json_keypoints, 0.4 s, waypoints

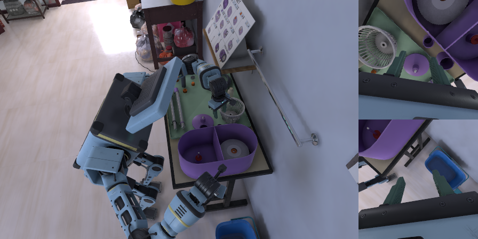R 523 -257 967, 12 35 -93, 95 -32 0, 60. L 534 193 937, 10 1 -99, -70 -71 -8, 52. Base. Camera 511 -683 1959, -15 62 -77, 99 14 -7
{"right": {"points": [509.5, -299.4, 1078.6, 485.5, -244.4, 967.3, 561.4, -270.1, 967.1]}, "left": {"points": [522.0, 192.4, 1056.3, 509.2, 167.5, 934.2, 559.3, 219.0, 939.7]}, "base": [0.0, 0.0, 0.000]}

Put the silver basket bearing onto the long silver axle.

{"right": {"points": [509.6, -299.1, 1078.6, 485.5, -244.1, 967.2, 561.4, -269.8, 967.0]}, "left": {"points": [438.5, 315.6, 1025.5, 426.2, 291.5, 903.2, 476.8, 342.4, 909.2]}, "base": [-0.1, 0.0, 0.000]}
